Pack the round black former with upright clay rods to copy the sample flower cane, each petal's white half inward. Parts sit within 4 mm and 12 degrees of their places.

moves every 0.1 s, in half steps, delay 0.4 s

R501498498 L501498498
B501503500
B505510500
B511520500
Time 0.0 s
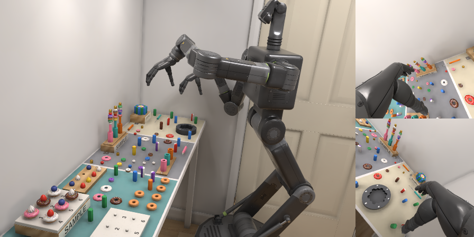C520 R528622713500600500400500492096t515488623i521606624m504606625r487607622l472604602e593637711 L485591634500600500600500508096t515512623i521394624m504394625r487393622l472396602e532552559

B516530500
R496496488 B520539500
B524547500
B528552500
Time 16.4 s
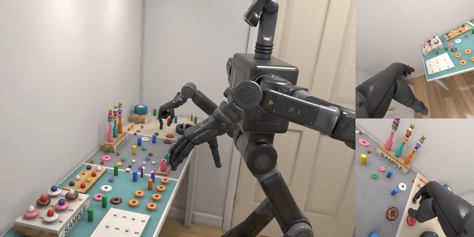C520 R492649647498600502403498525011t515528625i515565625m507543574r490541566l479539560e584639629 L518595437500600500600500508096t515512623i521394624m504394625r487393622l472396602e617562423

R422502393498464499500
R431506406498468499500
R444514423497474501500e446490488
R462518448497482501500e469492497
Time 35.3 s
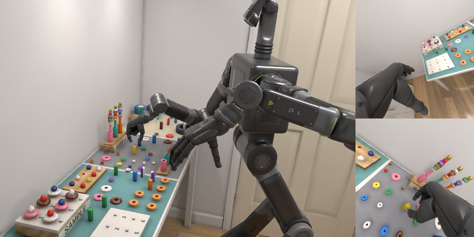C520 R460655600500600500405500531015t515526625i515568626m507544574r490540566l479539559e546635633 L518595437500600500600500508096t515512623i521394624m504394625r487393622l472396602e617563423

R499504502
hold
hold
Rt500504500i500497500
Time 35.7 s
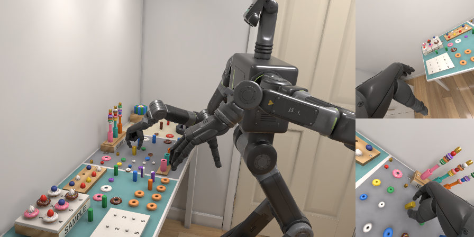C520 R460662600500600500405500532015t515526625i515568626m507544574r490540566l479539559e548635632 L518595437500600500600500508096t515512623i521394624m504394625r487393622l472396602e617563423

Rt500506500i500495500
Rt500506500i500495500
Rt500506500i500495500
Rt500506500i500494500
Rt500505500i501494500
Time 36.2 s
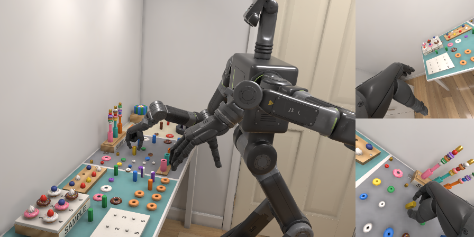C520 R460663600500600500405500532014t515527625i515568626m507544574r490540566l479539559e548635632 L518595437500600500600500508096t515512623i521394624m504394625r487393622l472396602e617563423

Rt500503499i500497499
Rt500508497i501493497m500500498r500500498l500500499
Rt501510496i501491496m500500497r500500497l500500497
R499498502i501492497m500500497l501500497
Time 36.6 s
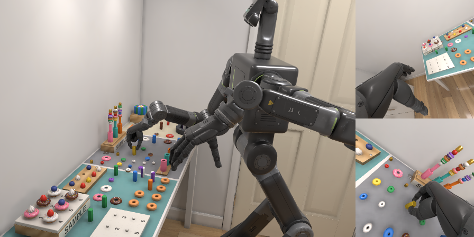C520 R460663600500600500405500532005t515533625i515562626m507544574r490540566l479539559e548635632 L518595437500600500600500508096t515512623i521394624m504394625r487393622l472396602e617563423

R499494502t501510497i501491497m500500497r500500497
R497488501m500500497r500500497l501501498
R497484501m500500497l500500498
R499478502m500500497r500500497l500500498
